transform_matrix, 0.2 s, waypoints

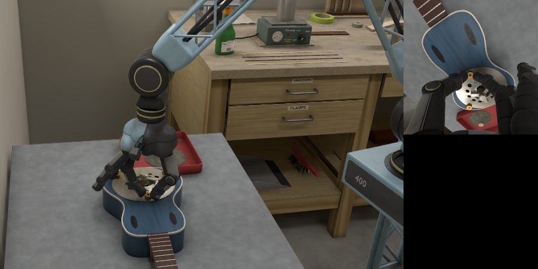R 611 -245 86, 1 0 -100, 72 -70 1, 10, tips 0 -18 176, 30 107 171, 0 15 177, -30 101 174. Camera 1017 730 780, -42 -78 -46, -89 45 7
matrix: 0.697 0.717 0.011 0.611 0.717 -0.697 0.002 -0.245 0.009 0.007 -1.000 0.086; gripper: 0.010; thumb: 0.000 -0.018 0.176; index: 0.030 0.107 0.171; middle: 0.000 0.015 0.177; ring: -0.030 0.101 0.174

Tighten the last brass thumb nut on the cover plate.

matrix: 0.689 0.724 0.011 0.611 0.724 -0.689 0.001 -0.245 0.008 0.007 -1.000 0.084; gripper: 0.000; thumb: 0.000 -0.014 0.174; index: 0.030 0.106 0.172; middle: 0.000 0.011 0.176; ring: -0.030 0.099 0.174
